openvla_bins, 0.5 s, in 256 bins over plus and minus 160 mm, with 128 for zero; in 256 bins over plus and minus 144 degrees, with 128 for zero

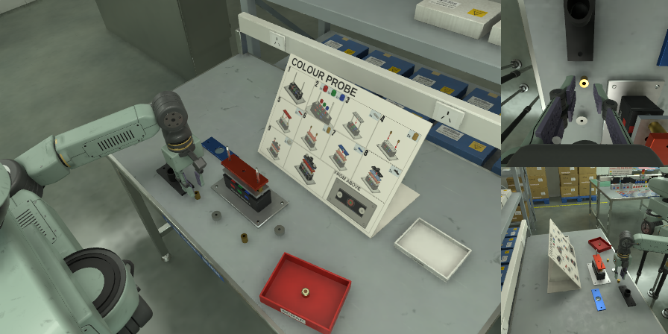R -151 45 1045, 11 69 72, 75 -54 40, 28. Base. Camera 820, -11 -69 -72

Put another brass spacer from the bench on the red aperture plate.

131 144 145 128 128 128 59 128 128 128
